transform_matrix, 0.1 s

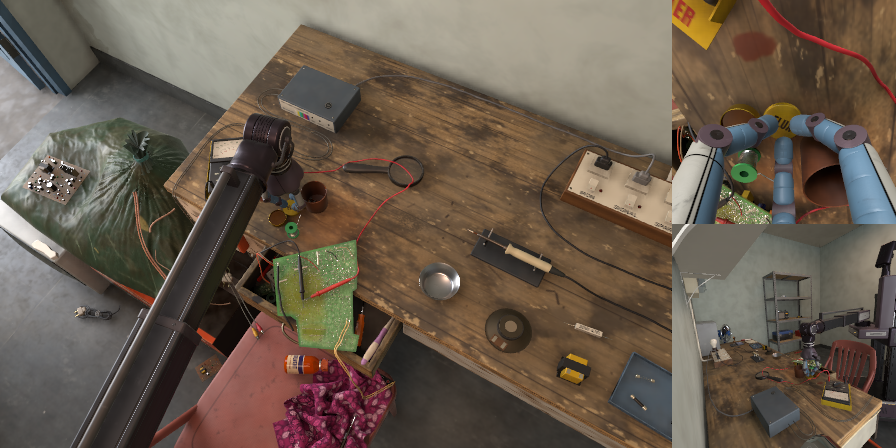R 567 800 29, 0 0 -100, 100 0 0, 14, tips 0 -15 147, 13 8 146, -13 7 147. Camera 631 169 1059, 2 47 -88, 97 -22 -10
matrix: -0.002 1.000 0.000 0.567 1.000 0.002 -0.003 0.800 -0.003 0.000 -1.000 0.029; gripper: 0.014; thumb: 0.000 -0.015 0.147; index: 0.013 0.008 0.146; middle: -0.013 0.007 0.147

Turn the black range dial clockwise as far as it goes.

matrix: -0.002 1.000 0.000 0.567 1.000 0.002 -0.003 0.800 -0.003 0.000 -1.000 0.025
